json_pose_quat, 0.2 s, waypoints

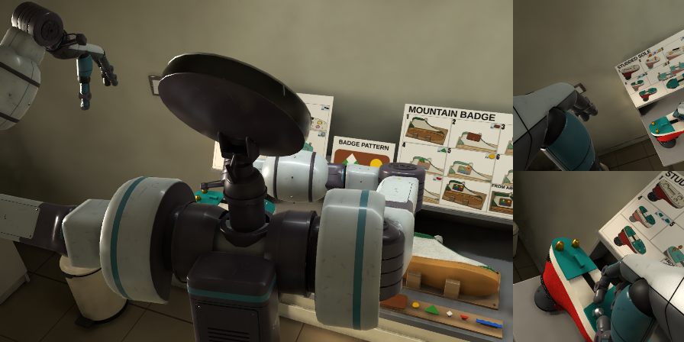R 578 228 210, 0 -1 -100, 95 31 0, 5, tips 17 40 133, 35 74 135, 9 56 92. L 454 521 682, 0 0 -100, -100 0 0, 119, tips 21 14 152, 30 -130 154, 6 -130 154. Base. Camera -634 -244 1216, 79 26 -56, 24 -97 -10
{"right": {"position": [0.578, 0.228, 0.210], "rotation": [0.003, 0.589, 0.808, -0.002], "gripper": 0.005, "thumb": [0.017, 0.040, 0.133], "index": [0.035, 0.074, 0.135], "middle": [0.009, 0.056, 0.092]}, "left": {"position": [0.454, 0.521, 0.682], "rotation": [0.000, 0.707, -0.707, 0.001], "gripper": 0.119, "thumb": [0.021, 0.014, 0.152], "index": [0.030, -0.130, 0.154], "middle": [0.006, -0.130, 0.154]}, "base": [0.000, 0.000, 0.000]}

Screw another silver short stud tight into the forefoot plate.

{"right": {"gripper": 0.000, "thumb": [0.013, 0.046, 0.133], "index": [0.038, 0.068, 0.135]}}
